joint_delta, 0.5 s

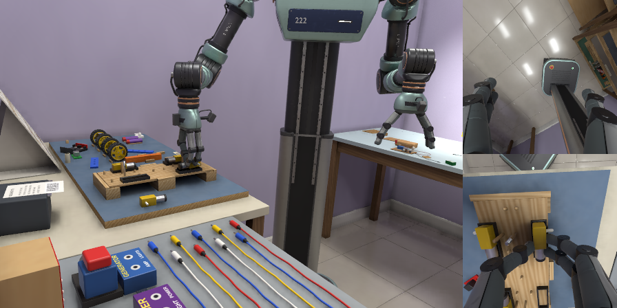R joints -4 28 101 29 -95 -36, 399 -372 87, 1 1 -100, 76 65 2, 12, tips 0 -15 145, 12 15 147, -12 13 147. L joints -28 8 137 8 -109 96, 257 253 147, 0 0 -100, 0 -100 0, 126, tips 0 75 145, 12 -74 147, -12 -74 147. Torso joints 934. Base. Camera 1361 -149 379, -96 -10 -27, -12 99 4

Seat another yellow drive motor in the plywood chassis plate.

R503500497500500498488t500515494i500487495m500489495 B500500500
